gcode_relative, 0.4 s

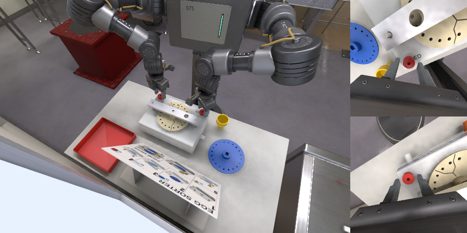R 378 -141 124, 0 0 -100, 36 93 0, 46. L 405 99 122, -1 0 -100, -73 -68 0, 46. Base. Camera 867 177 787, -49 -24 -84, -36 93 -6

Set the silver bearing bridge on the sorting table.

T1 G91 G1 X28.6 Y34.7 Z54.6 A0.0 B0.1 C-23.8 S57.7
T2 G91 G1 X39.3 Y47.4 Z41.3 A0.0 B-0.1 C-1.7 S66.3
